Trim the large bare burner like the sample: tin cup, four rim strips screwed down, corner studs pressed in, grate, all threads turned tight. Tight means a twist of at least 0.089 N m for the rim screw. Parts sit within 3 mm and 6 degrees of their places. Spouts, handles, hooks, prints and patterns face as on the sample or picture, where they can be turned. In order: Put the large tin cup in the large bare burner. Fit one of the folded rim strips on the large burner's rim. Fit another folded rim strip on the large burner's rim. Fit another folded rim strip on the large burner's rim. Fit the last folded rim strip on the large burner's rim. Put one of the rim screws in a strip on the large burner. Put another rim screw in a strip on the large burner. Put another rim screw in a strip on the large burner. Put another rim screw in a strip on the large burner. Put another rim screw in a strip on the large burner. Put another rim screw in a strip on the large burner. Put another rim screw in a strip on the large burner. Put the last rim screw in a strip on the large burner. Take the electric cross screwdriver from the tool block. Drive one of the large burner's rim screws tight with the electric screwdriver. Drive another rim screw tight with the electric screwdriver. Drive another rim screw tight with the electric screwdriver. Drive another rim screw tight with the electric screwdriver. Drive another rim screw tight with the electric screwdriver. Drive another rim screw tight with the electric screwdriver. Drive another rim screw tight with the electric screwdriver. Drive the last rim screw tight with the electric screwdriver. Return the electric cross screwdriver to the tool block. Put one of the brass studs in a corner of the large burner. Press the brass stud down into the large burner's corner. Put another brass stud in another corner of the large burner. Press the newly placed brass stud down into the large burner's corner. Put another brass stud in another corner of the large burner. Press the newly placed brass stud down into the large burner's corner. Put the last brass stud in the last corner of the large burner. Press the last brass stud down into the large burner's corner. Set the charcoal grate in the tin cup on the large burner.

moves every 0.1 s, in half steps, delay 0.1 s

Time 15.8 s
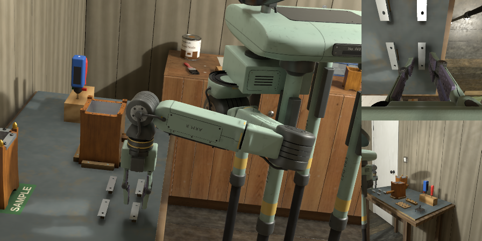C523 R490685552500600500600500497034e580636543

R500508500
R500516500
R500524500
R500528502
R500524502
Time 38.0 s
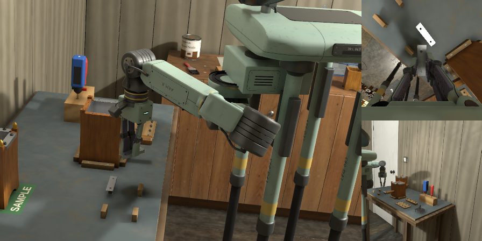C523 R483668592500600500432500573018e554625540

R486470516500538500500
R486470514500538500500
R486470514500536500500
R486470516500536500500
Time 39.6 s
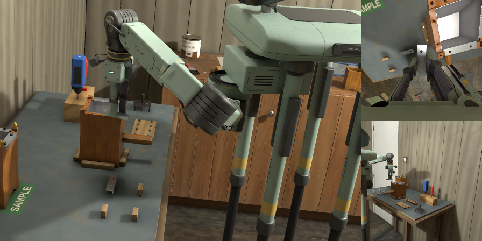C523 R468648607500600500537500593018e527615546

R475500527500538502500
R475500525500538502500
R475500525500536500500
R475500527500536500500
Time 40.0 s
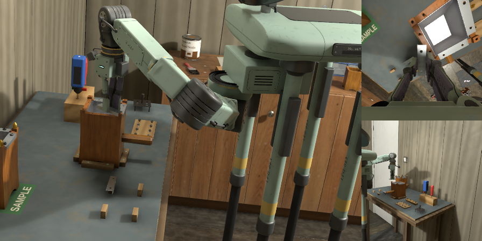C523 R463647613500600500562500579018e518617549

R473500528500538500500
R475500527500538500500e468494518
R475500527500538500500e480480519
R475500527500538502500e476486519
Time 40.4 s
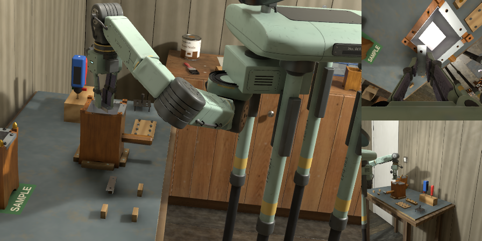C523 R458648619500600500581500559018e510616553

R475500527500538502500
R475500525500536500500
R475500525500536500500
R475500527500538500500
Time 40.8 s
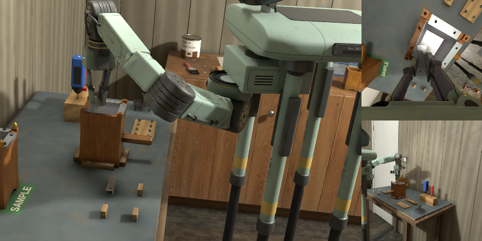C523 R452647624500600500594500534018e502617557

R475500525500538500500e471500522
R477500525500536500500e484484520
R481504523500532502500e488486518
R484510518500528502500e485500512
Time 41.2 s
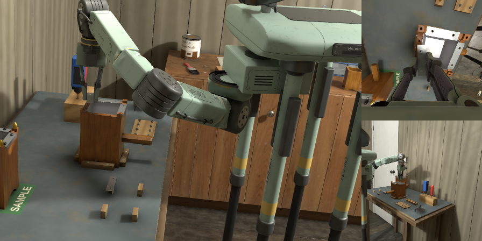C523 R447648630500600500600500507018e497615561

R489518511502516500500
R493524507502506500500
R496518502
hold
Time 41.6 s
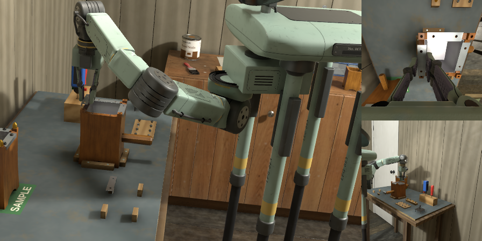C523 R445652632500600500600500496018e495618562

hold
hold
hold
R500506502
R501512504
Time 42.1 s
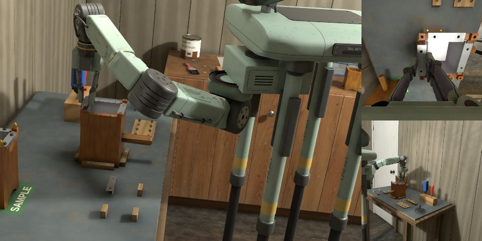C523 R445652632500600500600500497018e495618562

R502516502
R504514499
R502510500
R500506500
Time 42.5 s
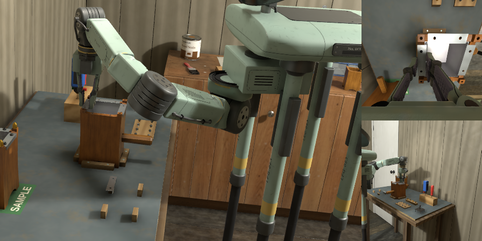C523 R445655633500600500600500497018e495619561

hold
R500500500500500500511
hold
hold
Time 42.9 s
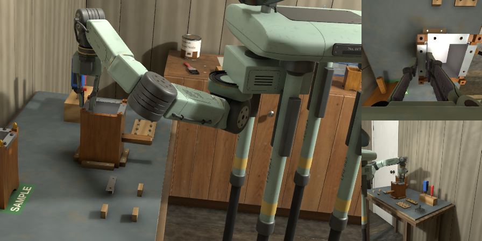C523 R445655633500600500600500497025e495619561

hold
hold
hold
R500488500
R501474496
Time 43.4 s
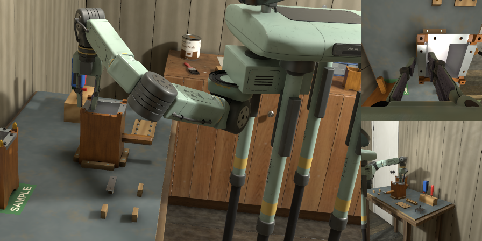C523 R445654633500600500600500497029e495619561

R510464481
R521462461500500500504
R534474435
R546492416e584492449
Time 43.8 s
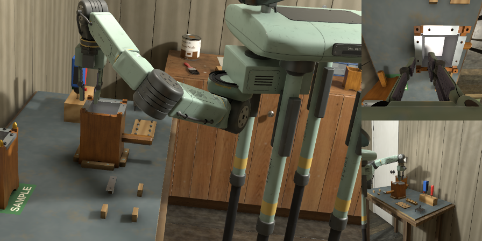C523 R450647624499600500600501497033e502617557

R549502409e596494447
R549508407e593506452
R545528414e596508460
R540550420e590518464
